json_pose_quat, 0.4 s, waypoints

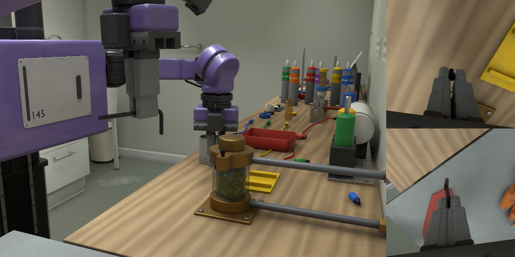R 538 -221 240, 1 2 -100, 96 -29 1, 4. L 467 135 60, 0 0 -100, 93 36 0, 9. Base. Camera 834 -613 323, -48 85 -22, 87 50 0
{"right": {"position": [0.538, -0.221, 0.240], "rotation": [0.004, -0.803, -0.596, -0.012], "gripper": 0.004}, "left": {"position": [0.467, 0.135, 0.060], "rotation": [0.000, -0.564, -0.826, -0.002], "gripper": 0.009}, "base": [0.000, 0.000, 0.000]}

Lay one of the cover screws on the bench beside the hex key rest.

{"right": {"position": [0.538, -0.222, 0.239], "gripper": 0.000}, "left": {"position": [0.464, 0.136, 0.023], "gripper": 0.023}}
